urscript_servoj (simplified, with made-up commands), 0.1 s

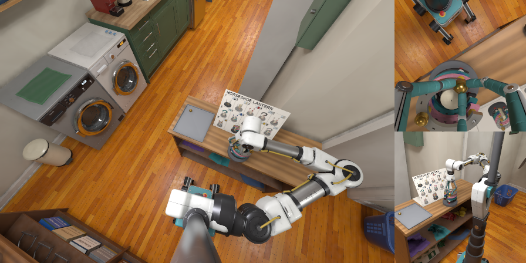R joints 101 55 -92 141 98 -90 68, 398 -153 145, 0 0 -100, 95 31 0, 18, tips 0 -15 198, 12 10 199, -11 10 199. Torso joints 367. Base. Camera 61 7 1010, 40 11 -91, 25 -97 0
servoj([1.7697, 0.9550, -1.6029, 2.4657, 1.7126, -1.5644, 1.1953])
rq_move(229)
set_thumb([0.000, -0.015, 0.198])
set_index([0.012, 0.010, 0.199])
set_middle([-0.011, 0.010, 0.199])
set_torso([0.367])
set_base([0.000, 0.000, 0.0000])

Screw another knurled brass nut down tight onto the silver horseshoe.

servoj([1.7703, 0.9561, -1.6036, 2.4691, 1.7137, -1.5626, 1.3283])
rq_move(251)
set_thumb([0.000, 0.002, 0.192])
set_index([-0.016, -0.001, 0.187])
set_middle([0.009, -0.014, 0.187])
